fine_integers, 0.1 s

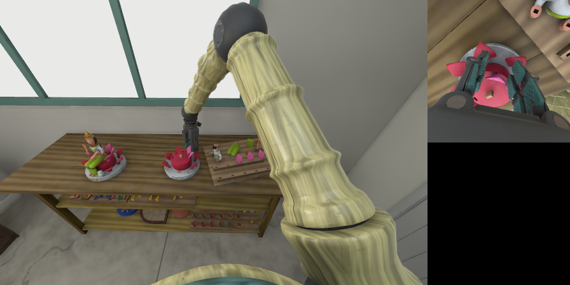R 849 -135 112, 1 4 -100, -93 -35 -3, 44. Base. Head -19 38. Camera 132 -28 701, 75 -26 -61, -32 -95 0
84928,-13519,11226,-25525,17602,175,4442,0,0,0,-3287,6602

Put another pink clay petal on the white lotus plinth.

84924,-13648,11881,-25521,17608,181,5226,2,1,0,-3283,6601
